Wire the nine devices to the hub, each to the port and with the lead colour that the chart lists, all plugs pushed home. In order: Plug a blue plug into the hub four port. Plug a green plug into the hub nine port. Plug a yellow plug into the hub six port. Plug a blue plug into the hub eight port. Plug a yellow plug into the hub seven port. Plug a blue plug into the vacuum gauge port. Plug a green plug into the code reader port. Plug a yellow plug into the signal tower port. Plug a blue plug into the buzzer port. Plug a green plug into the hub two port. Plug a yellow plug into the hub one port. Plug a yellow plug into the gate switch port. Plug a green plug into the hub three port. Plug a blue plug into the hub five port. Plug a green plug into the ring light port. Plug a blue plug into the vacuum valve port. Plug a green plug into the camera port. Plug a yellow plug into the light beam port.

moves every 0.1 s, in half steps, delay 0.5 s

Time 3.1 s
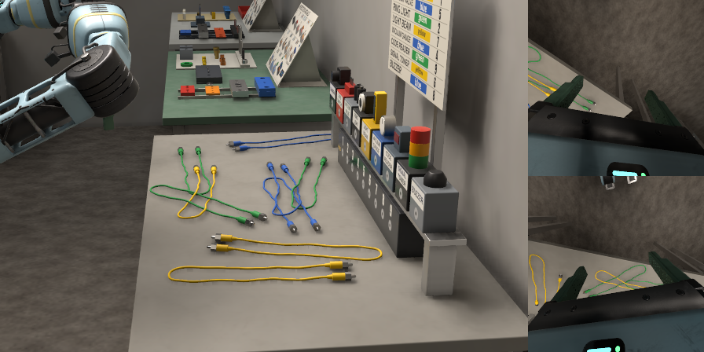C519 R410610643499600500447500585110e430571570 L388611740499600500447499585110e314574752

hold
R500496500e505508504 L500496500
R500486500e512516511 L500484500e506510506
R500472500e515514514 L500470500e511510509
R500460500e511502517 L498460501e509496506
R499450498501500497500e506490515 L498448501502500499500e508482502
R497442499e502484518 L497440499e509476496
R500450500e499480513 L499448498e507474496
R500460500e498478508 L500458500500500500500e505474497
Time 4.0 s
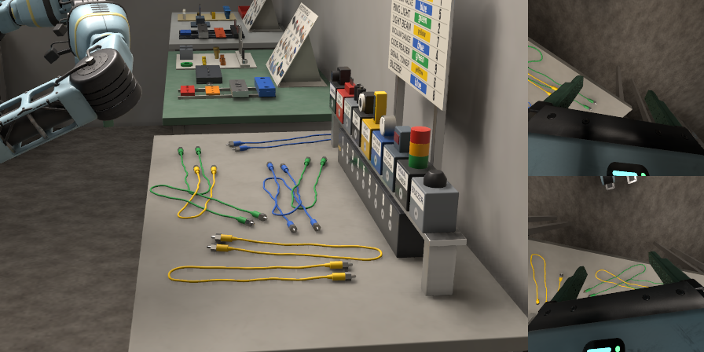C519 R410608643499600500447500585110e431572571 L388609740500600500447499585110e315574753

R500456500e497472507 L500456500e502468496
R499454498e496468505 L500454500e500464493
R499454498e492468503 L500454500502500499500e500462493
R499454498e492466503 L500454500e499460491
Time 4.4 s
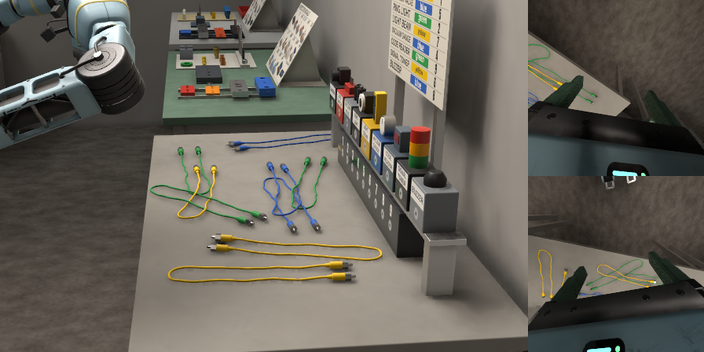C519 R409596643501600500447500585110e433571575 L387597740500600501447499585110e317571753

R498458501e491468501 L500458500e499462491
R500466500e491474501 L499464498e499470491
R500468500e491476501 L500466500e499472488
R500466500e487472499 L501468502e498468487
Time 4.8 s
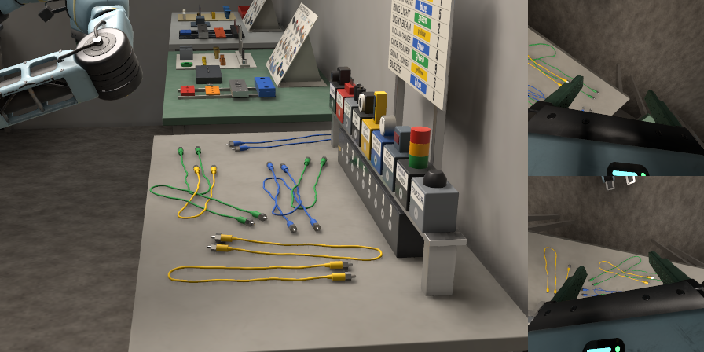C519 R409587643501600500447500585110e432565576 L387588740500600501447499585110e318564752

R501472502e484470494 L503474501498500501500e497468485
R503484501e484474491 L503486501e497474485
R504502502498500501500e491490494 L504504502498500501500e502496492
R504506502e498504501 L504510502498500501500
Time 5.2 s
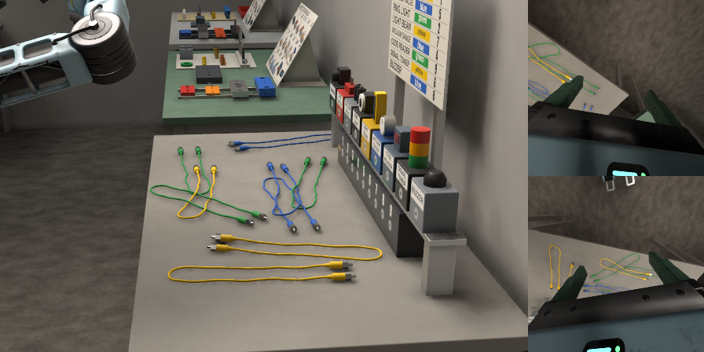C519 R409578643500600500447500585110e430558577 L387579739501600502447499585110e318556750

R503504501498500501500e501504502 L501506502
hold
hold
hold
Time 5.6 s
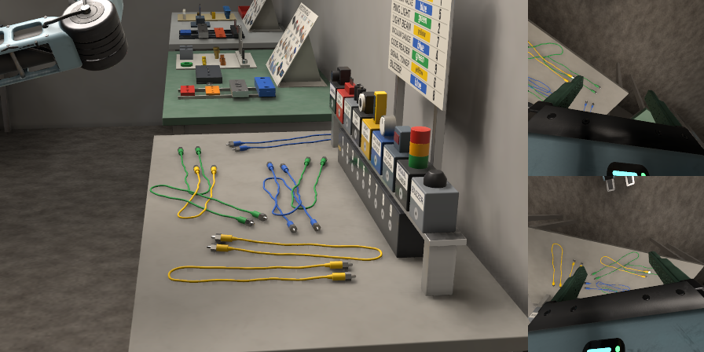C519 R409572643501600500447500585110e427552576 L387573740500600501447499585110e317549746

B503501498
B510503494
B518506489
B527510485
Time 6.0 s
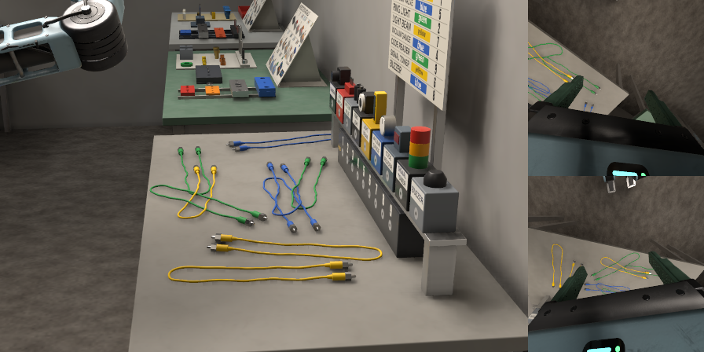C519 R410573643499600499447500585110e426552576 L388574740500600500447500585110e318550746

B535512480
B541514476
B547516472
B553517469
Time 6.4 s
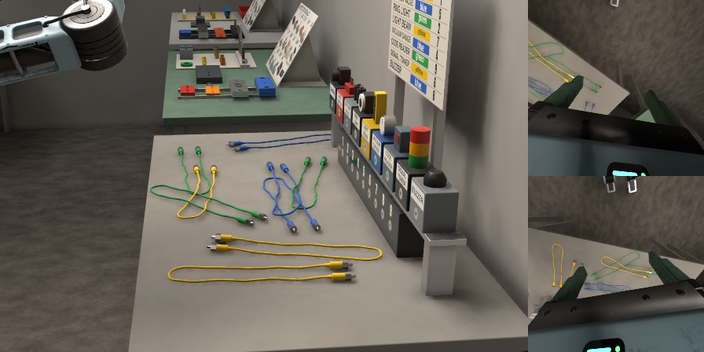C519 R411573643500600500448500585110e427552576 L391574740500600500448500586110e320550747

B558518466
B561520464
B564521462
B565521462
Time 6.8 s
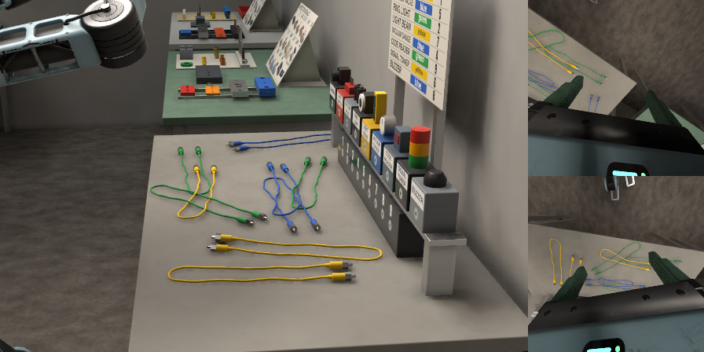C519 R424573650500600499454500589110e435552581 L410574748500600500454500589110e337550758

B566521461
B565520462
B563520463
B561519464
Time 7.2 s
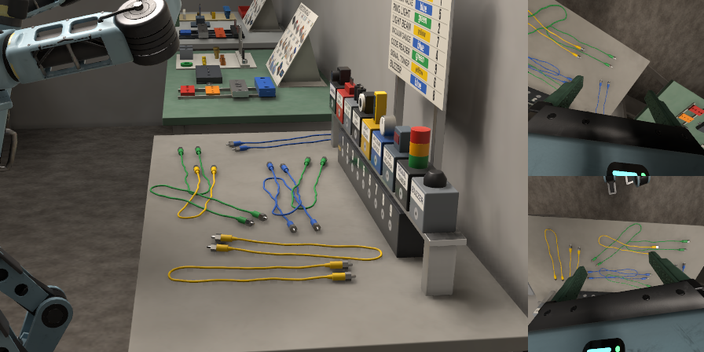C519 R445573658500600499463500593110e448552587 L441574757500600500464500593110e369550774

B557519466
B552517469
B547515472
B540513476
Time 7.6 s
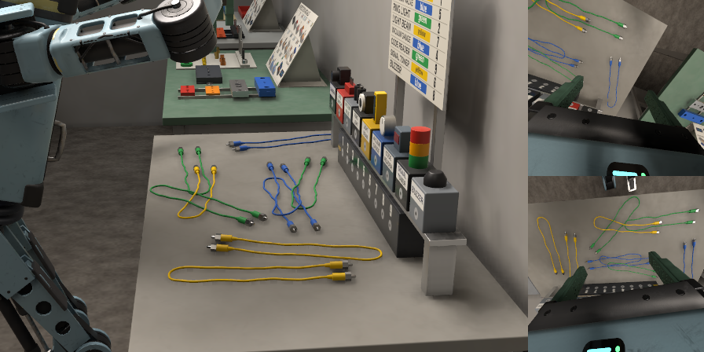C519 R470573663499600499475500597110e464552593 L478574762500600500475500597110e407550788

B534512480
B526509485
B518506490
B510504494
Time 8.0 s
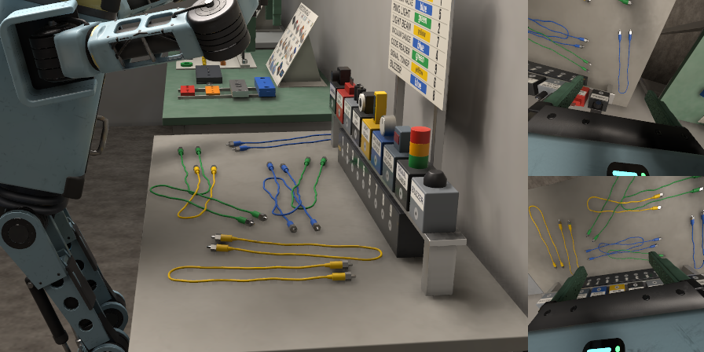C519 R489573666499600499483500599110e478552597 L505574764500600500484500599110e443550796

hold
hold
hold
hold
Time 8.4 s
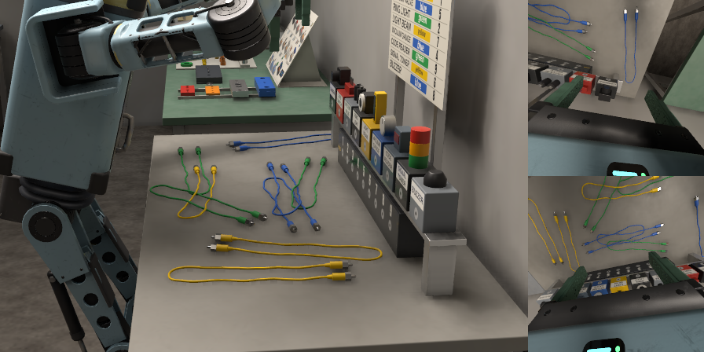C519 R503573667499600499490500599110e487552598 L526574763500600500490500600110e464550799

hold
hold
hold
hold
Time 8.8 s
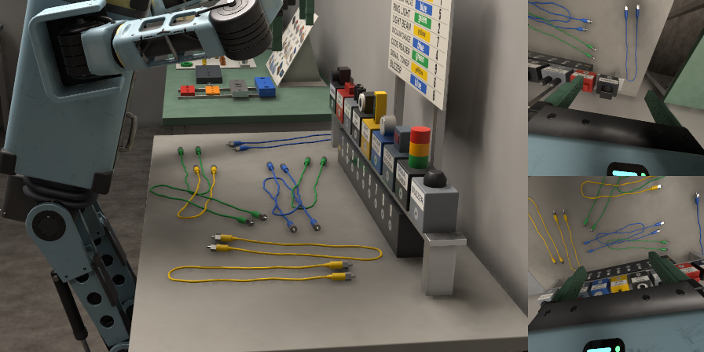C519 R503573666499600500491500600110e488552598 L527574762500600500491500600110e468550800

R502508496499516503460e492486488 L490508507499484503460e491492511
R506520491501536504460e484470477 L481518515498464508460e479482522
R508530487502558506460e475460466 L471528525496442512460e466474532
R509538484504574509460e470458463 L461534529495426513460e456474542
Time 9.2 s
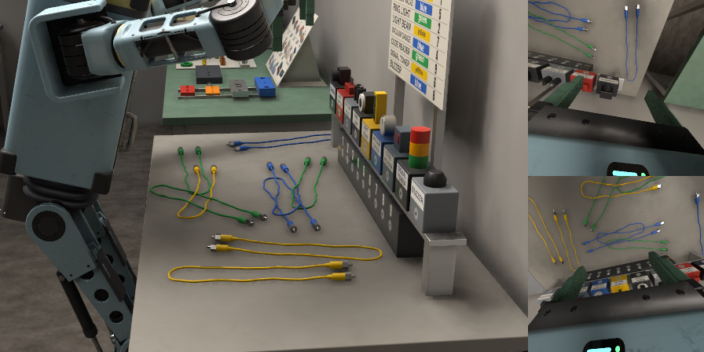C519 R504573666499600500491500600110e488552598 L528574763500600500491500600110e468550800

R511540481506582508460e475478464 L458536534492418513461e452492550
R513544479507586510500e483508464 L457540536489414512500e452516554
R514544481508586509500e484520462 L459540535486414512500e447526558
R514544481509586506500e483520461 L459540535485414510500
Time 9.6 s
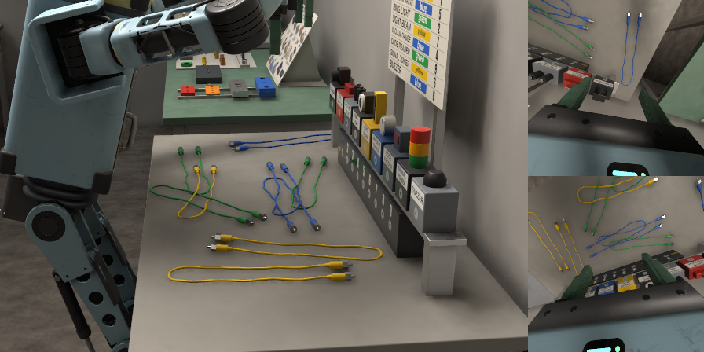C519 R505576665497600500509501600080e487549596 L525577765496600499473500596079e465548802

R511546481509586506500e483528461 L457542536486414507500
R511542481511586505500e478530457 L459536535483414504500
R514544481511586502500 L459538535483414500500
R515548480512584499500 L457542536483414500500
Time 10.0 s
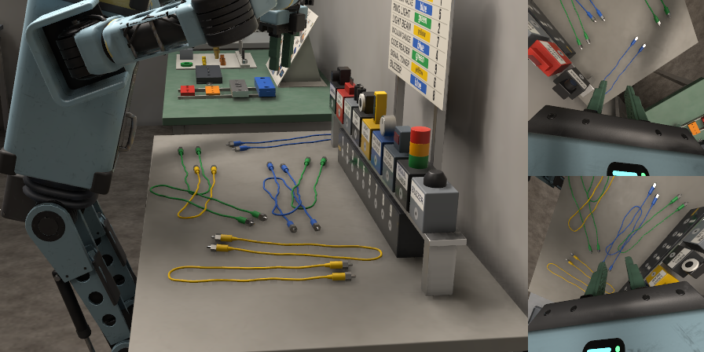C519 R507585661491599507567500575033e482545588 L516585772491599488421500561033e455547812

R514544478512586497500 L458540538483412497500
R513542479512586497500 L460538537484414494500
R513544479511586495500 L459540535487414492500
R515546480510586493500e483512478 L458540538488414489500
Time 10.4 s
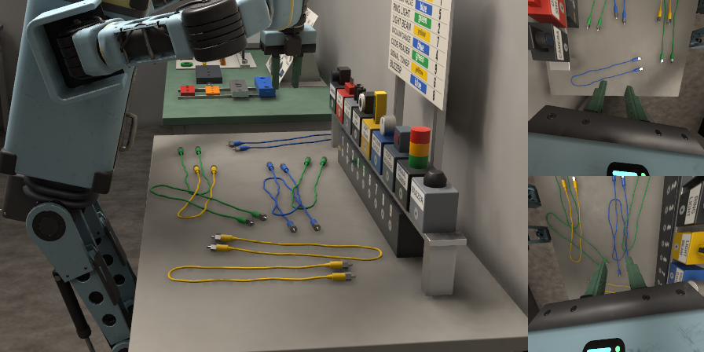C519 R510595657496598519598500519033e478550579 L507594780500596473400500501033e440553825

R514544478507586493500e489506488 L459540540489414488500
R513542479507586493500e498510497 L459540540491414487500
R513540479507586488500e506512506 L463534535494420485500
R513548477505586489500e517516515 L465536531497430488500
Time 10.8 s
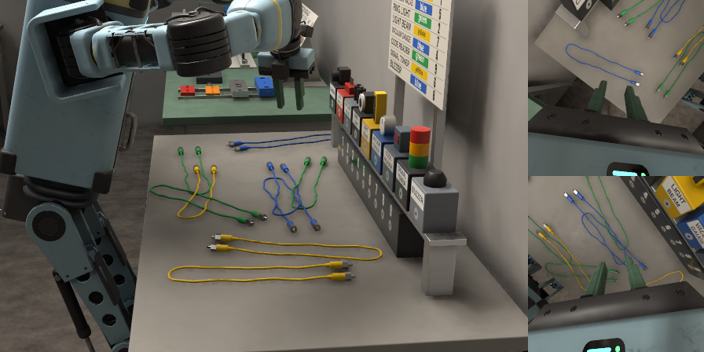C519 R513604653510596525593500463033e472555570 L498602787521593468416500446033e417562834

R514544478502586489500 L475522524498446489500
R514544478499588488500 L482516517500462493500
R514544478499588488500 L492508510501480497500
R511544478498588489500e542518551
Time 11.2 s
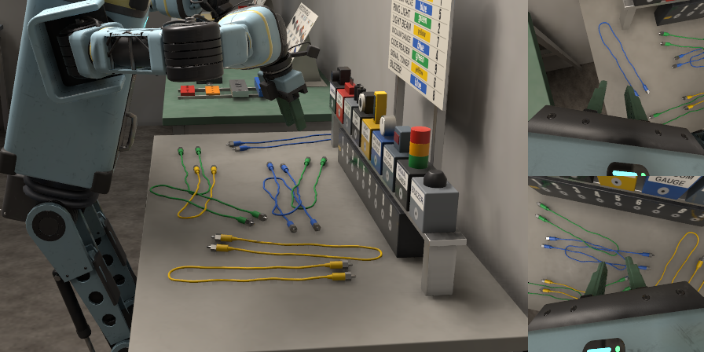C519 R516615648532594515544500410033e469558567 L488612796548587487474500404033e394568836

R511544478495586489500e543510560
R511544478493586490500e540518562
R511548478493586493500
R510556476491584494500
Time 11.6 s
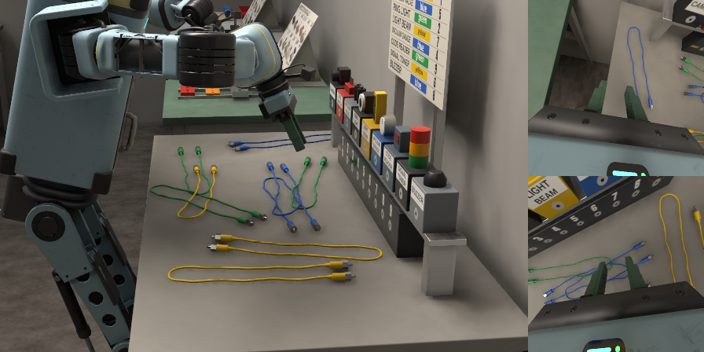C519 R519625643542590491480500402033e475562572 L483617801556583505509500400033e384571834

R509570474491572494500
R508582476493556497500
R505572479496532498500
R503552486
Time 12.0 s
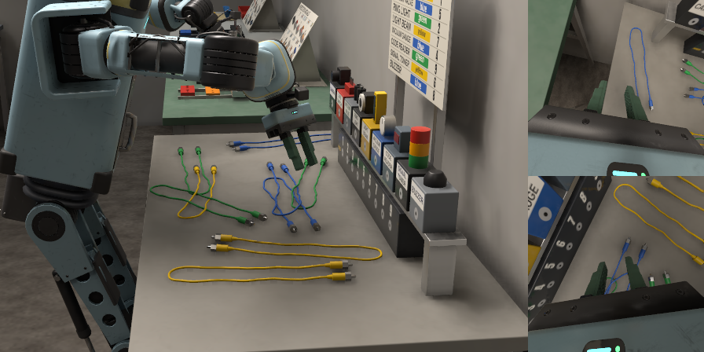C519 R522635638533587462424500435033e484566584 L483617801556583506510500401033e384571834

R500526493
R501508497500500500500
hold
L500502500
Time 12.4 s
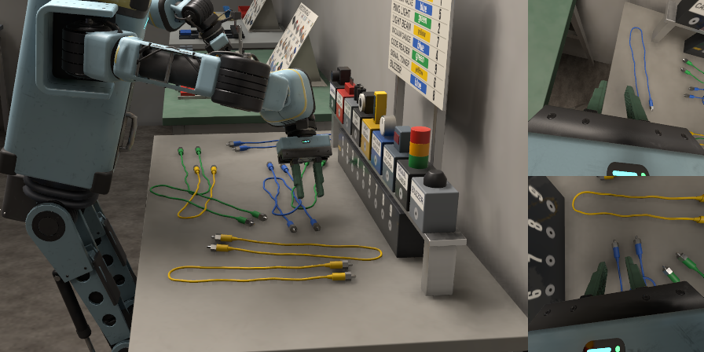C519 R524651633511583445402499479033e488577595 L483617801555583506510500401033e384571834

R499500498
R503502486
R508506476e495492486
R508510473
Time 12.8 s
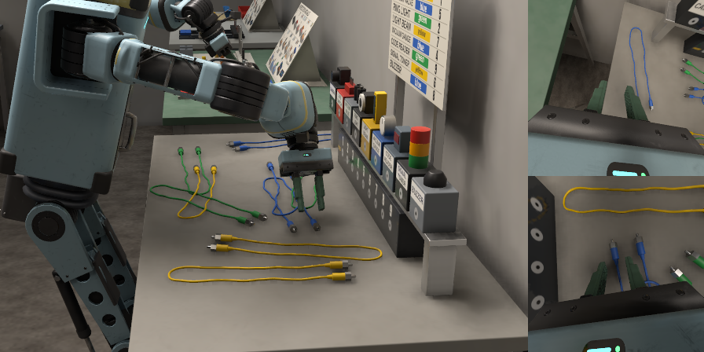C519 R524655631511583445402500481033e488581596 L483617801556583506510500401033e384571834

R505512479
R502510489
R501504497
hold
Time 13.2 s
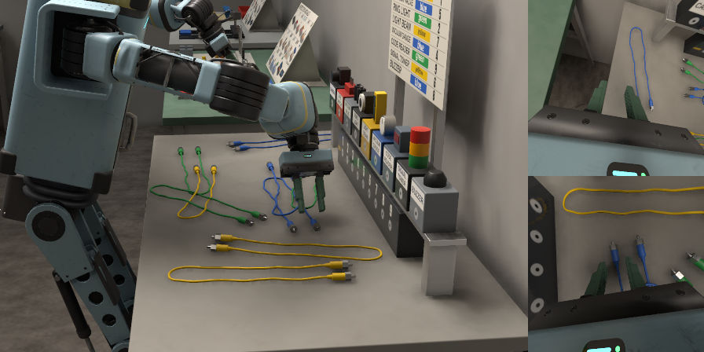C519 R524656629511583445402500481033e487581595 L483617801556583506510500401033e384571834

hold
R500502500
R500508500
R500512500
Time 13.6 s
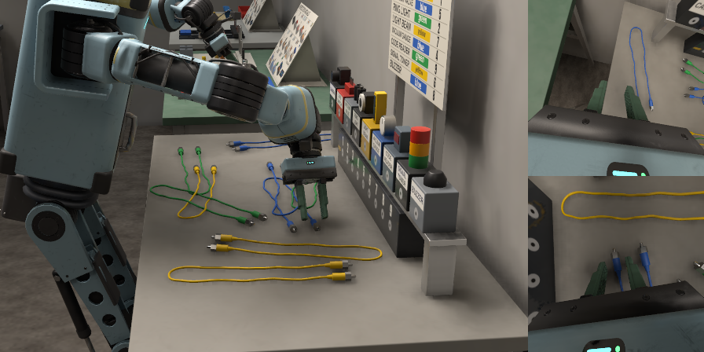C519 R525658626511583445402500481033e487581593 L483617801556583506510500401033e384571834

R500512500
R500510500
R500510500
R501512502
R501512502
R500500500
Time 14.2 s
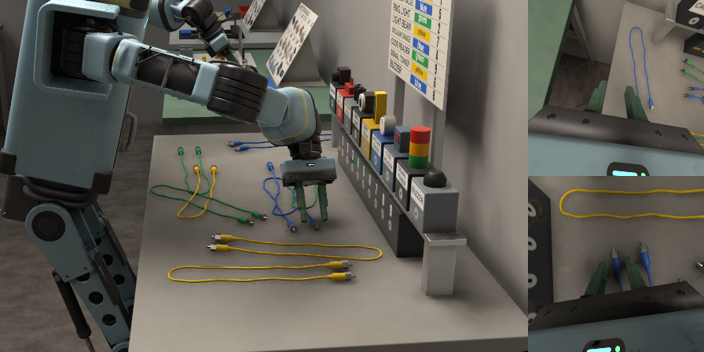C519 R525660626511583445402500481033e487582593 L483617801556583506510500401033e384571834

hold
hold
hold
hold
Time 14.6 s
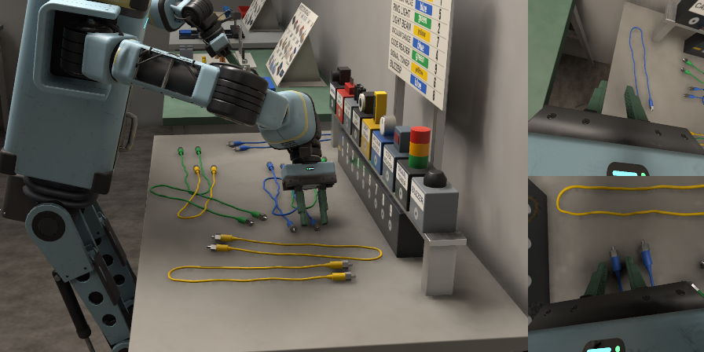C519 R525661626511583445402500481034e487583594 L483617801556583506510500401033e384571834

hold
R500500500501500502467
hold
hold
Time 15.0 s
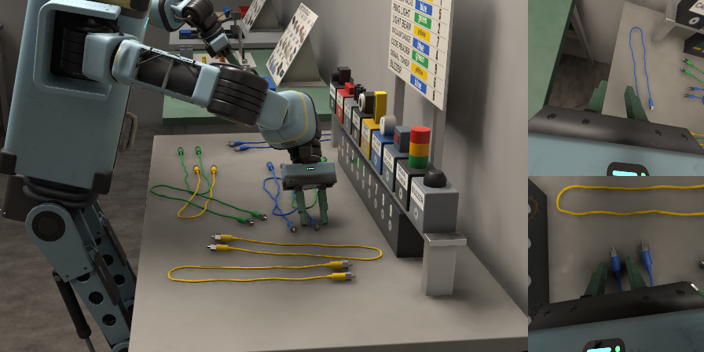C519 R525661626511583445402500481034e487583594 L483617801555583506510500401033e384571834

hold
hold
hold
hold
hold
